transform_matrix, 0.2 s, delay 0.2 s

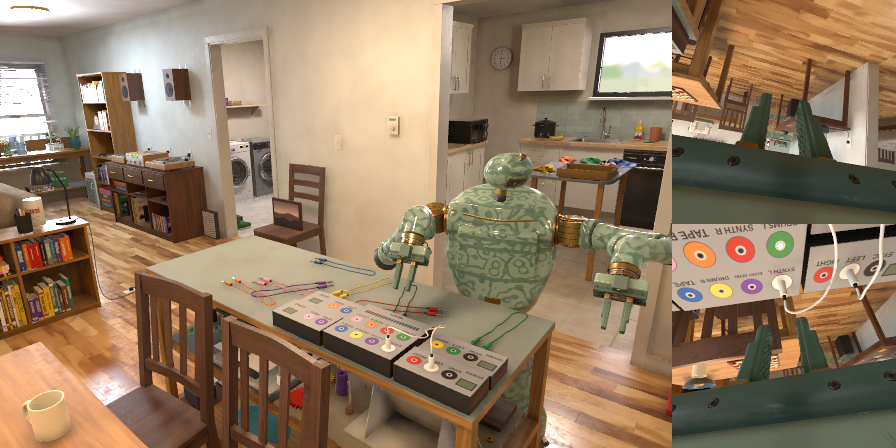R 675 -189 211, 58 -3 -82, 9 100 2, 27. L 688 336 207, 71 -12 -70, 17 99 1, 27. Base. Camera 1836 198 758, -85 -44 -28, -45 89 -3
right matrix: -0.812 0.088 0.577 0.675 0.086 0.996 -0.031 -0.189 -0.577 0.024 -0.816 0.211; gripper: 0.027
left matrix: -0.685 0.171 0.708 0.688 0.127 0.985 -0.116 0.336 -0.717 0.011 -0.697 0.207; gripper: 0.027
base: 0.000 0.000 0.000

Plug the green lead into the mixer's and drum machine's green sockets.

right matrix: -0.817 0.044 0.574 0.674 0.031 0.999 -0.033 -0.188 -0.575 -0.009 -0.818 0.211
